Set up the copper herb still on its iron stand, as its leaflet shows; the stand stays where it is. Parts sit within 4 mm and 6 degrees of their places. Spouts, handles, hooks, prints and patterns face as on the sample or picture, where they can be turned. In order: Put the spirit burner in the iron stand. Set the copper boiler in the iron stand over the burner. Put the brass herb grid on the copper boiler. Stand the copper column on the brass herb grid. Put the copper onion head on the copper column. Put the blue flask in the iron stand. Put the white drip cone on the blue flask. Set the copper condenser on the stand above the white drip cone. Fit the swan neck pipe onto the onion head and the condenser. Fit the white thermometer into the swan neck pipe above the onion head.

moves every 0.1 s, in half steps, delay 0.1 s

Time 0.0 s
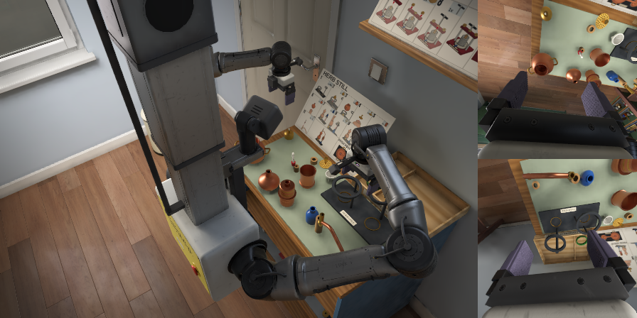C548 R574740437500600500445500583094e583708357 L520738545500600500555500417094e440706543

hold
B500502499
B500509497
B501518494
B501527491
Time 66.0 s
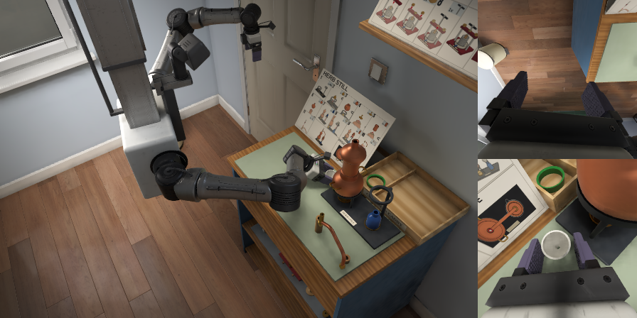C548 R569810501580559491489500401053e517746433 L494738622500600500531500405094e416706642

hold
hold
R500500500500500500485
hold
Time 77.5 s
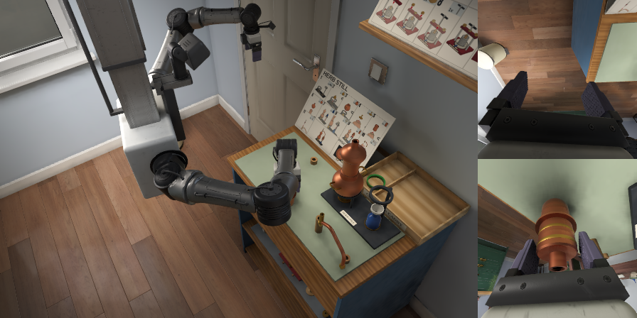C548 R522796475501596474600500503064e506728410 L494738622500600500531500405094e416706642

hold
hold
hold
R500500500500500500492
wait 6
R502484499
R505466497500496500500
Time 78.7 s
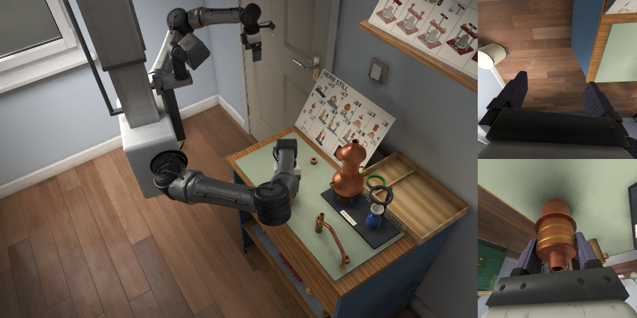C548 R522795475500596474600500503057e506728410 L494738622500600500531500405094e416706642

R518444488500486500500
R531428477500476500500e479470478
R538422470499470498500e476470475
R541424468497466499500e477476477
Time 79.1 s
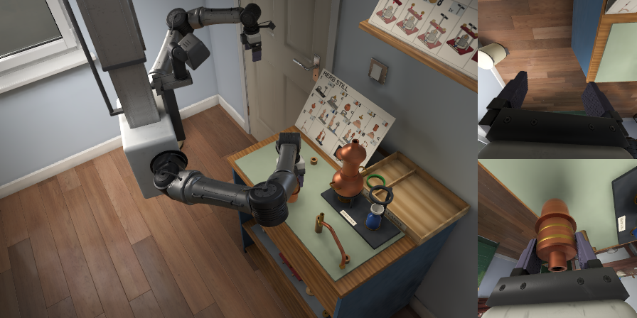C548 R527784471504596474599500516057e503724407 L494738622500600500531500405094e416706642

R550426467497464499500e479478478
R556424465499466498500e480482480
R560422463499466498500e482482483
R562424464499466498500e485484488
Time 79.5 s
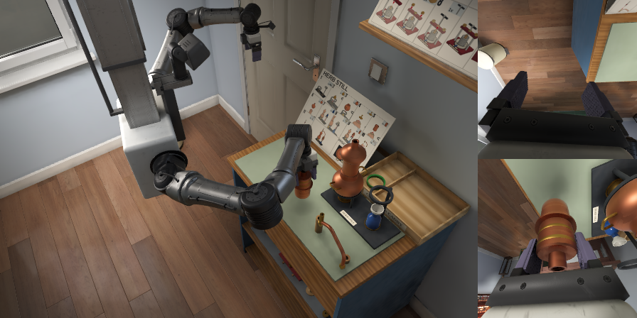C548 R538768464511596475591500541057e499720402 L494738622500600500531500405094e416706642

R566426466499466498500e489484495
R572430467500466500500e496486501
R575434468500468500500e500486507
R580440469499468498500e505486516
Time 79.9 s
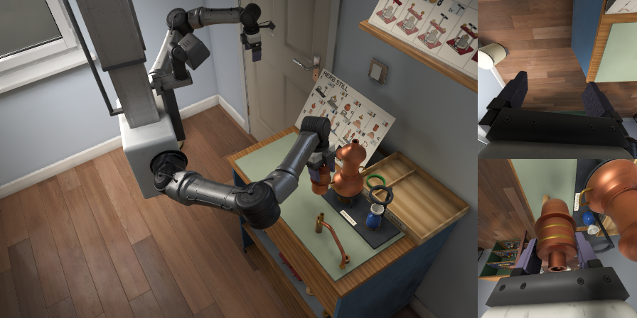C548 R554751455518596479576500565057e496716401 L494738622500600500531500405094e416706642

R584446471499466498500e511488524
R588452473500466500500e515492531
R593462477500466500500e522494541
R597472480500464500500e530498552
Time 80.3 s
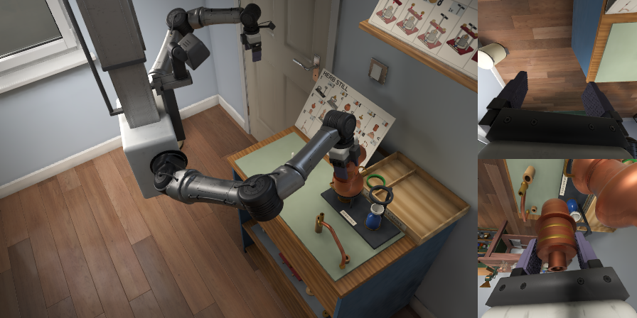C548 R573741449522596484558500582057e500714407 L494738622500600500531500405094e416706642

R596484482502464499500e534502559
R593494485503464501500e535508568
R583504491501466502500e537514574
R572514496500470500500e534518573
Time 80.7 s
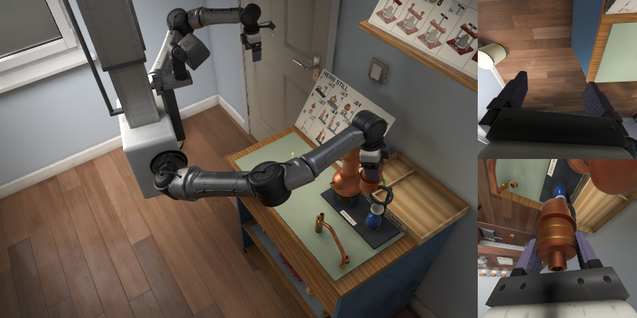C548 R592740445525597491534500594057e507716421 L494738622500600500531500405094e416706642

R551522498500478500500
R532524498500486500500
R517518501
R508512502
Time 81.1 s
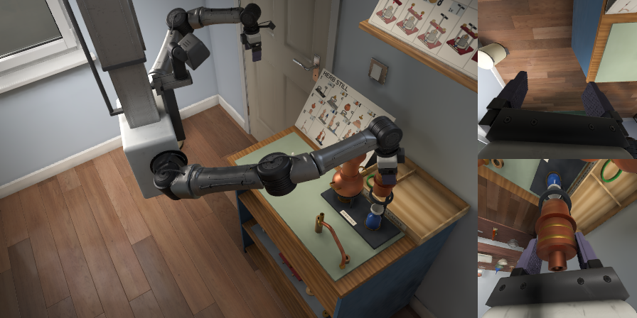C548 R600744444525597494523500597057e511719429 L494738622500600500531500405094e416706642

hold
R500500500
hold
hold
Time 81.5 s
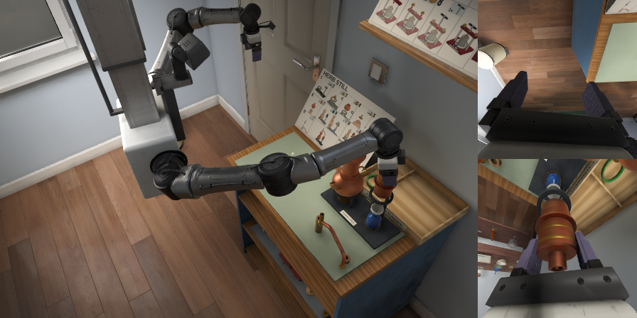C548 R601745444525597494523500597057e511720430 L494738622500600500531500405094e416706642

hold
R500498500
R499502498
R499504498
R499504498497500499500
R500504500
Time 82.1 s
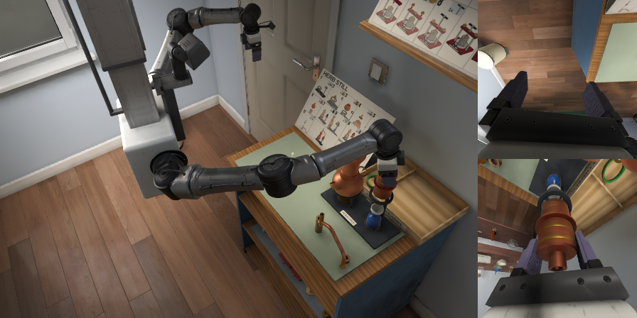C548 R600746444525597494523500597057e511720429 L494738622500600500531500405094e416706642

R500506500
R500508500
R502508499
R502508499
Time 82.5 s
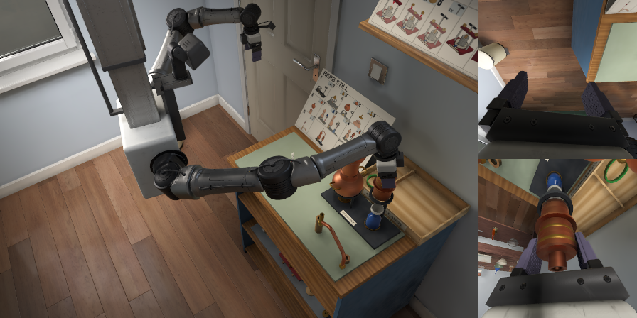C548 R600748444526596493523501597057e511721428 L494738622500600500531500405094e416706642

R500506500
R500506500
R500508500
R500508500
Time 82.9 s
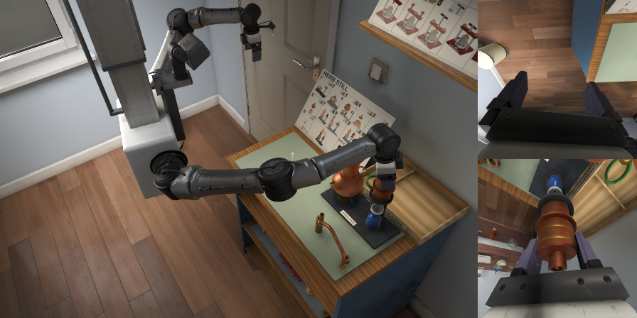C548 R600751444526596493523501597057e511722426 L494738622500600500531500405094e416706642

R500506500
R500506500
R501508502
R502508499
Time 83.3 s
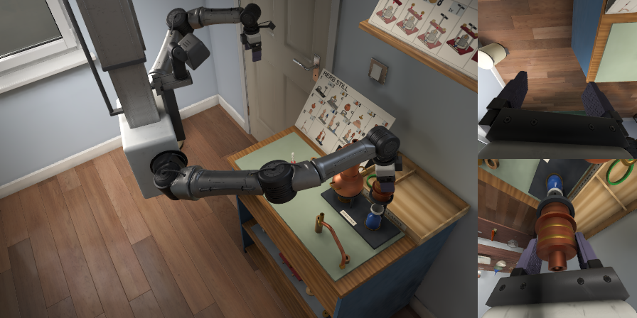C548 R600753444526596493523501597057e511723425 L494738622500600500531500405094e416706642

R502508499
R500508500
R500508500
R500506500
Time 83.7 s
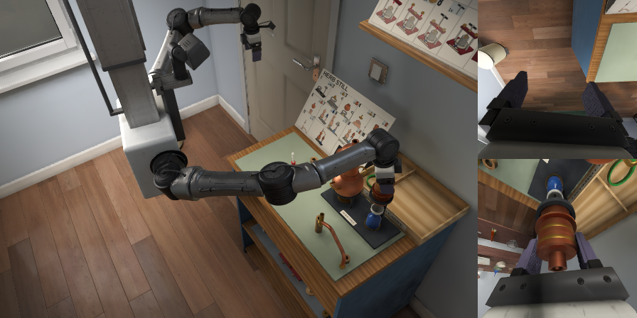C548 R600756444526596493523501597057e511724425 L494738622500600500531500405094e416706642

R502506499
R502508499
R500508500
R500506500
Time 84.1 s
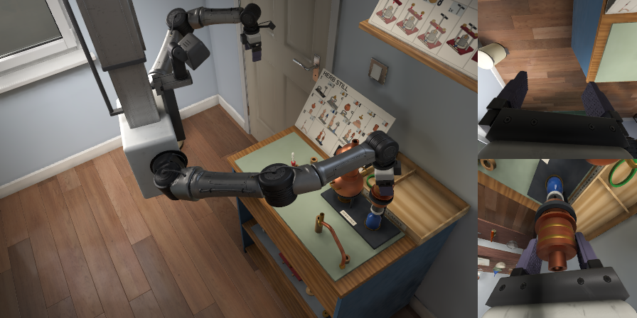C548 R600759444526596493523501597057e511725424 L494738622500600500531500405094e416706642

R500506500
R500508500
R500508500
R500504500
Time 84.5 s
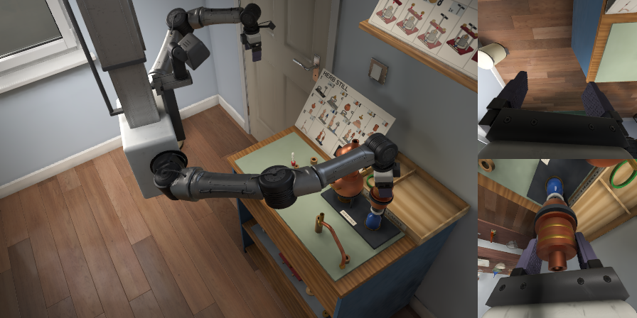C548 R600761444526596493523501597057e511726423 L494738622500600500531500405094e416706642

hold
R502498499
hold
hold
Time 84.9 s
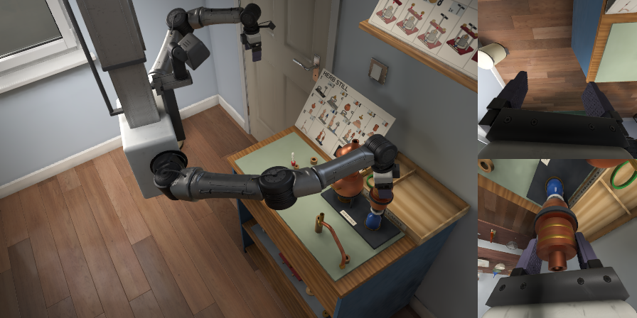C548 R600761444526596493523501597057e511727423 L494738622500600500531500405094e416706642

R500500500500500500510
hold
hold
hold
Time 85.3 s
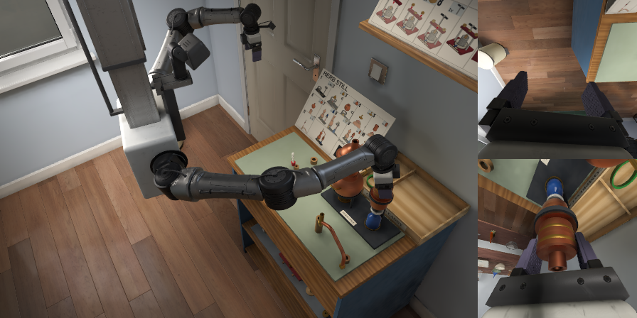C548 R600761444526596493523500597057e511727423 L494738622500600500531500405094e416706642

hold
hold
R500492500
R500476500
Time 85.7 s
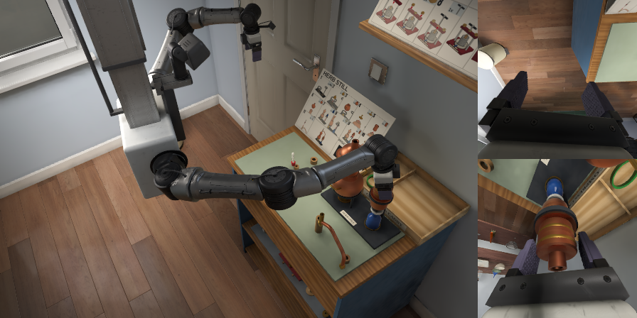C548 R600761444526596493523501597067e511727423 L494738622500600500531500405094e416706642

R497460499500502500500
R492450498500506500500
R481448496499512498500
R465454494499522496500
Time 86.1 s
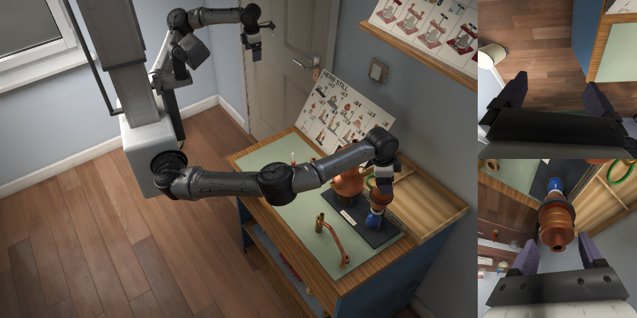C548 R599752444526596492526501596067e511723424 L494738622500600500531500405094e416706642

R450466490497530492461
R440476485497534492500
R433490482497534492500e462482434
R429506480496534493500
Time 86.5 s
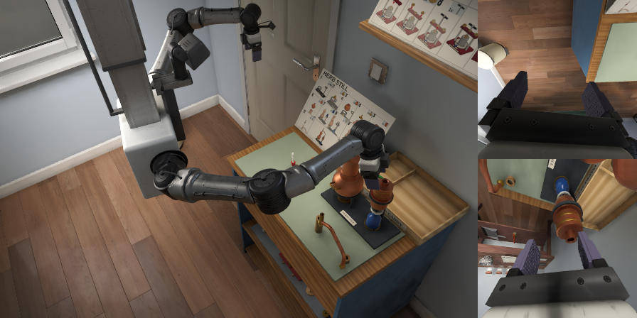C548 R588745441529595485547500588061e505718413 L494738622500600500531500405094e416706642

R428524478496534493500
R429538472496534493500
R433550467494532494500
R436562465494532494500
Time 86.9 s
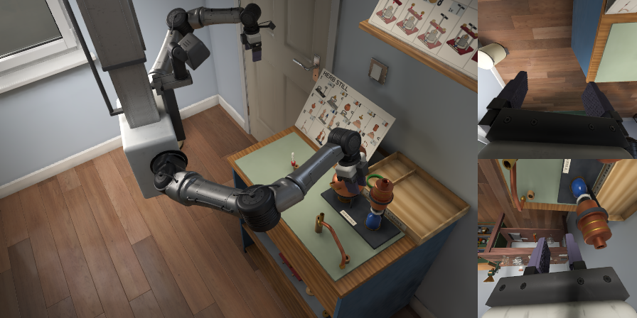C548 R573751436529592474568499574028e497718399 L494738622500600500531500405094e416706642

R443570464494534494500
R449574462495534496500
R456572462493532497500
R465566465493532497500e487520480
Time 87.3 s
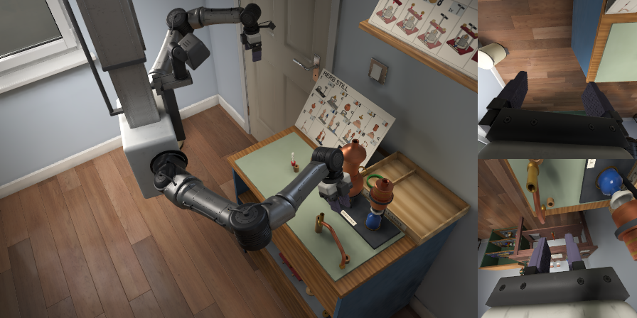C548 R560766428525590463584499555028e491725389 L494738622500600500531500405094e416706642

R476558470495526496500
R485546481496516498500
R491532489498508501500
R498518497
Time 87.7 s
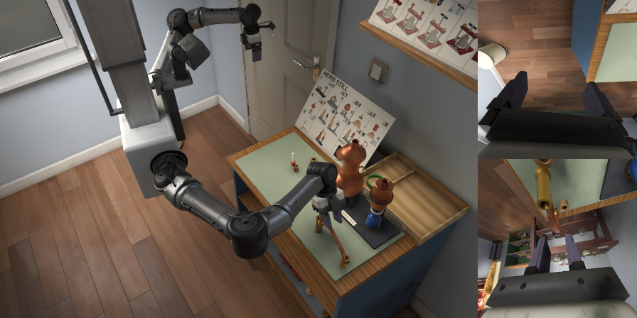C548 R556778423520588456591499541028e489730386 L494738622500600500531500405094e416706642

R502510499
hold
hold
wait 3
R500512500
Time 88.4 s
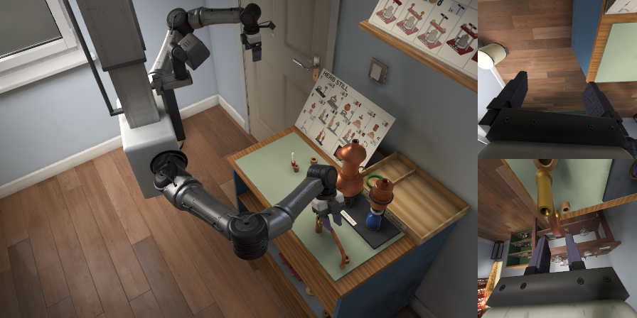C548 R556780423520588456592499540028e489731386 L494738622500600500531500405094e416706642

R498524501
R497534499
R497538499500502500500
R500534500
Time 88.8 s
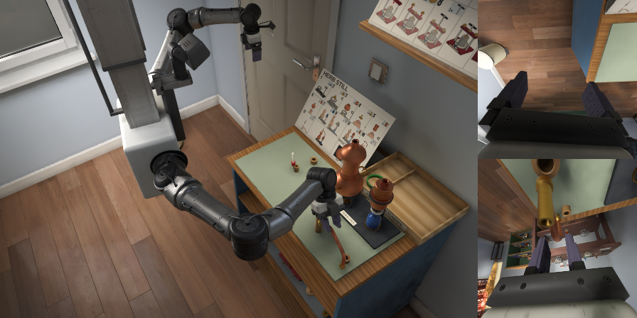C548 R555784423520588456592499540028e489732386 L494738622500600500531500405094e416706642

R501522502
R500512500
hold
hold
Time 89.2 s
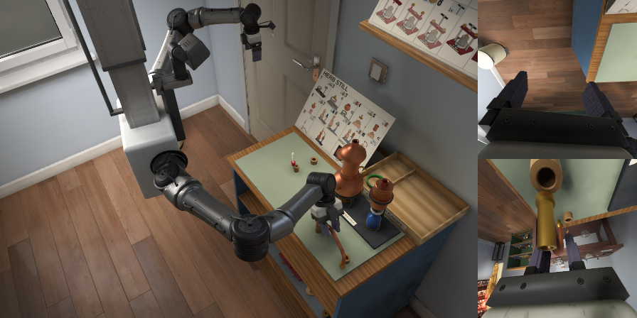C548 R555790423519588456592499539028e490734386 L494738622500600500531500405094e416706642

R500498500500500500472
hold
hold
hold
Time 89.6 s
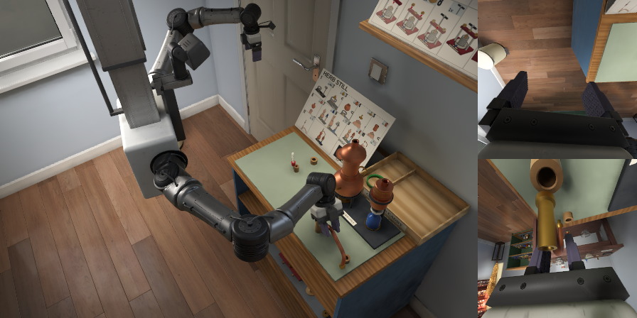C548 R555789423519588456592500539023e490734386 L494738622500600500531500405094e416706642

hold
hold
hold
hold
R500486500
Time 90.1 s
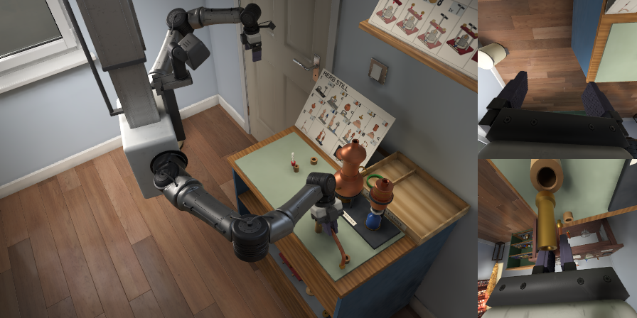C548 R555789423519588456592500539012e490734386 L494738622500600500531500405094e416706642

R501470502
R501454502
R503444505
R510426512e504466514
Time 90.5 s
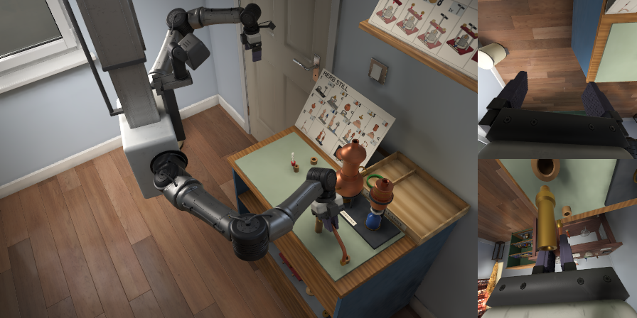C548 R555782423519588456592499539012e489733386 L494738622500600500531500405094e416706642

R517410522
R525402531
R530406538
R532406541500498500500
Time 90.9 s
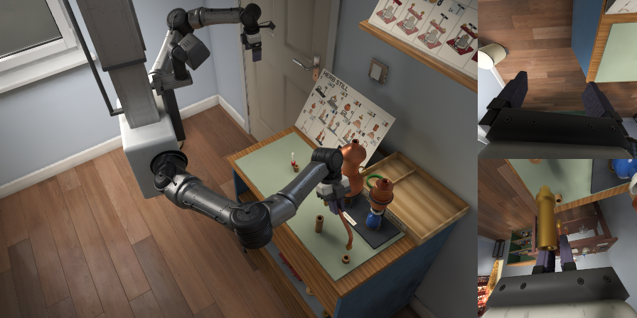C548 R560763428519588456592500539012e492725390 L494738622500600500531500405094e416706642

R534408545
R538412547500498500500e525450563
R541414547499496498500
R542416549499496498500
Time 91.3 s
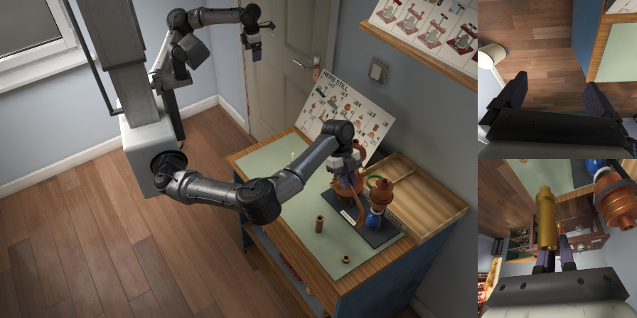C548 R567743438519588457591500541012e497715402 L494738622500600500531500405094e416706642

R544418552499496498500
R546422556499494498500
R550428558497494499500
R552442564497492499500
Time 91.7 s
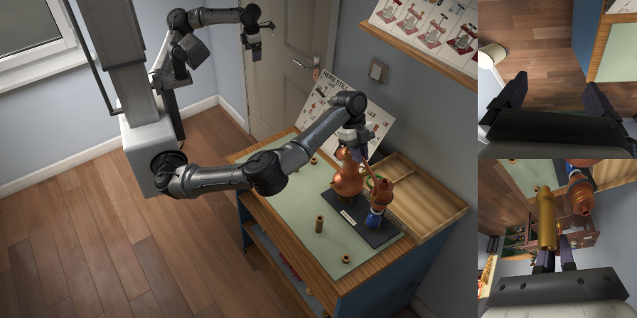C548 R577726449521588457590500544012e502706420 L494738622500600500531500405094e416706642

R549460568496490498500
R536488555496490498500
R521510536498492497500
R511518517499494498500
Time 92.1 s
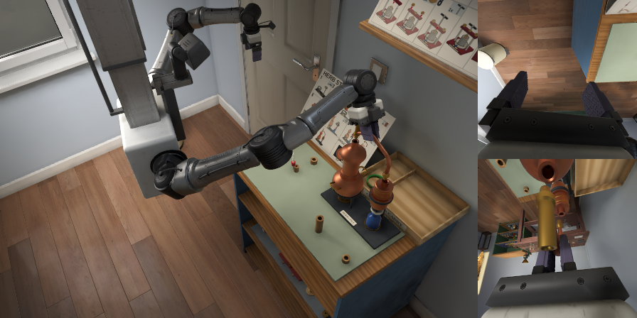C548 R586719462525587457587500550012e507704442 L494738622500600501531501405094e416706642

R503514505
hold
hold
hold
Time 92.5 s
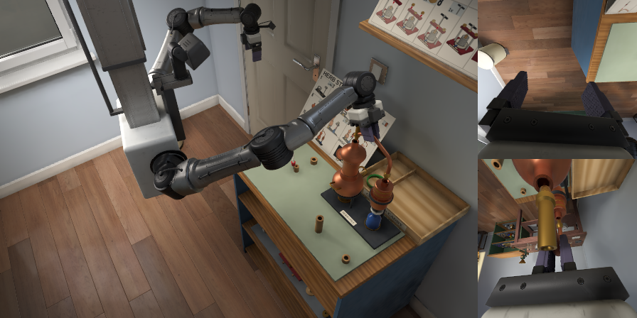C548 R587722464526587457586500551012e508705443 L494738622500600500531500405094e416706642

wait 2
R502502499
R501506497
R501508497
R501508497499498503500
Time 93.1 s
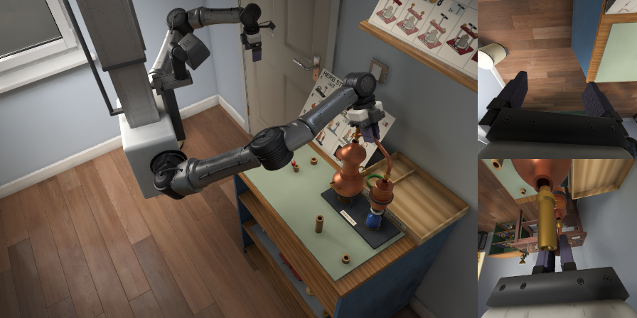C548 R587723463526587457586500551012e508706442 L494738622500600500531500405094e416706642

R501508497
R499508498
R500510500
R500510500
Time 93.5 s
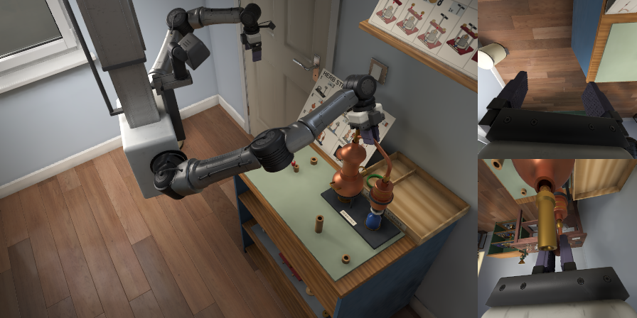C548 R587725463525587457585501552012e508706442 L494738622500600500531500405094e416706642

R500510500
R500512500
R500514500
R500514500
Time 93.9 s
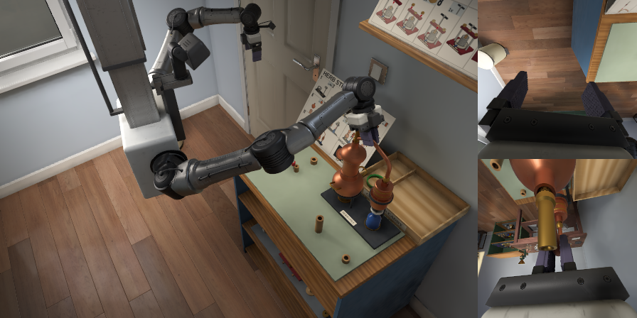C548 R587727463526586457585501552012e508707441 L494738622500600500531500405094e416706642

R499512498
R499512498
R496512498
R496518498
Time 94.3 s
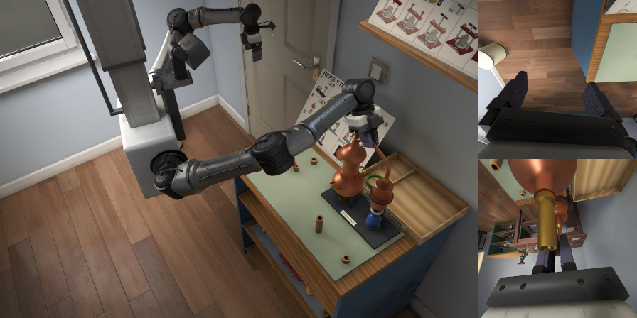C548 R587728463526586457585501552012e508708440 L494738622500600500531500405094e416706642

R494522499
R494520499
R497516499
R499512498
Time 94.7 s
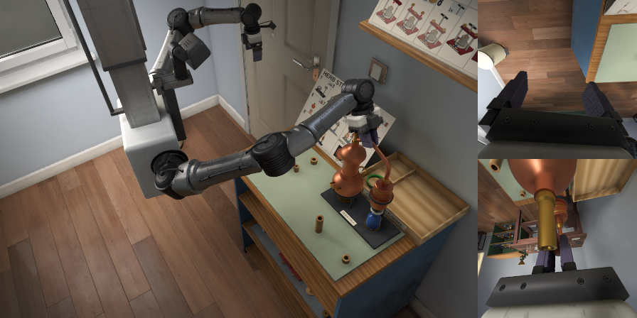C548 R587728463526586457585500552012e508707438 L495738622500600500531500405094e416706642

R502506499
R502504499
R502502499
hold
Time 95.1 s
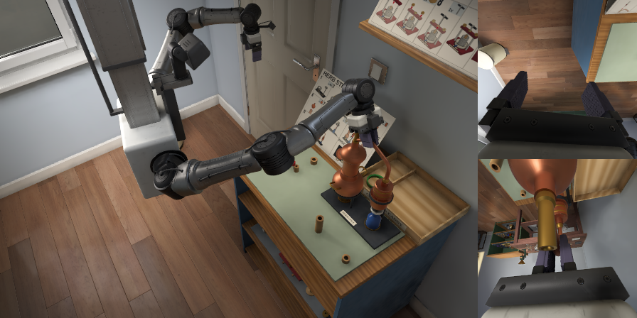C548 R587728463526586457585501552012e508708440 L494738622500600500531500405094e416706642

hold
R500500500500500500500
hold
hold
hold
R500500500500500500510
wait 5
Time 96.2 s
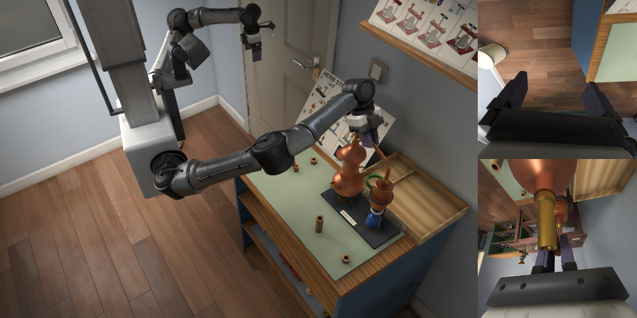C548 R587728463526586457585501552019e508708440 L494738622500600500531500405094e416706642

R500498500
R499484498
R499468498
R496452505
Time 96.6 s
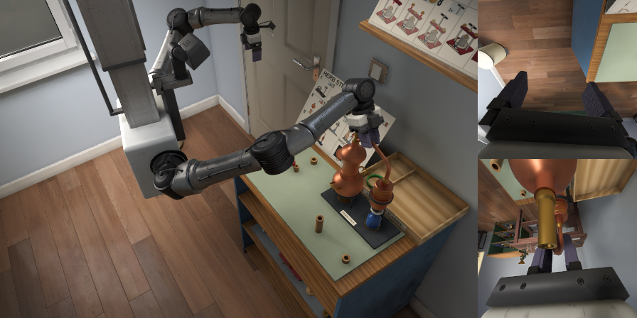C548 R587727463526586457585501552022e508707441 L494738622500600500531500405094e416706642

R487444516496496498500
R465450537490488492500
R442468557484484487500
R431496569481482486500e473460477
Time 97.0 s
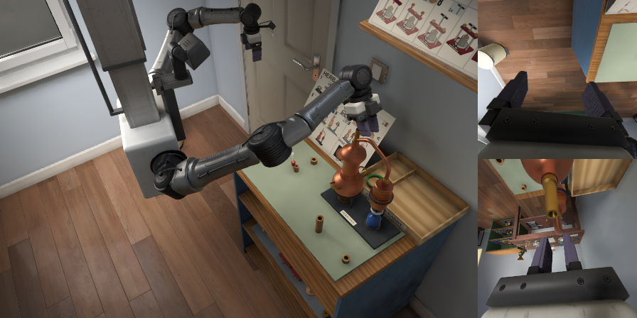C548 R583716467530584455583500555022e506702443 L494738622500600500531500405094e416706642

R431522569485484488503e477466487
R432544568489486490500
R435556562490488492500
R440566558493488493500e498496508
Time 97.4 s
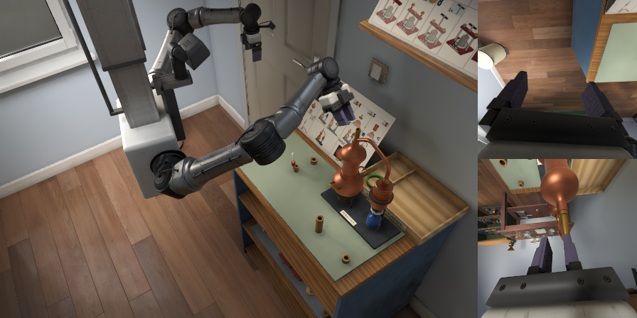C548 R569719482543575450576500565022e501695439 L494738622500600500531500405094e416706642

R445574558495490496500e496490519
R447580554496492498500e504500524
R450582552499492498500e511512524
R453586548500494500500e516520528
